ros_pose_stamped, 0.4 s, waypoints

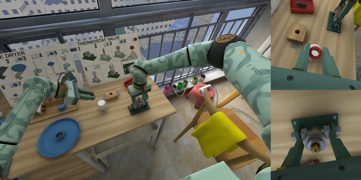R 521 -161 75, 1 -1 -100, -18 98 -1, 54. L 574 78 141, 11 -76 -64, -99 -15 0, 25. Camera 149 -23 595, 64 -20 -74, -29 -96 0
right_pose: {position: {x: 0.5210, y: -0.1605, z: 0.0753}, orientation: {x: -0.092, y: 0.996, z: -0.003, w: 0.003}}
right_gripper: {position: 0.0542}
left_pose: {position: {x: 0.5738, y: 0.0782, z: 0.1405}, orientation: {x: 0.685, y: -0.592, z: 0.322, w: 0.276}}
left_gripper: {position: 0.0252}

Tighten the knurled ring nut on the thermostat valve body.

right_pose: {position: {x: 0.5212, y: -0.1603, z: 0.0757}, orientation: {x: 0.173, y: 0.985, z: -0.005, w: 0.006}}
right_gripper: {position: 0.0312}
left_pose: {position: {x: 0.5738, y: 0.0780, z: 0.1406}, orientation: {x: 0.685, y: -0.592, z: 0.322, w: 0.276}}
left_gripper: {position: 0.0000}
